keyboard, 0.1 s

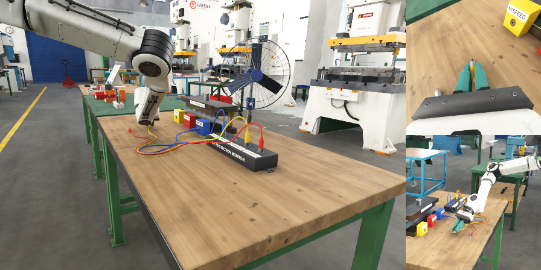R -242 265 1113, -10 60 79, 99 0 13, 13. Base. Camera 295, 0 28 96, 100 -1 0

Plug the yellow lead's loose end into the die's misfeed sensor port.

> d1 r10 w3 e4 x13
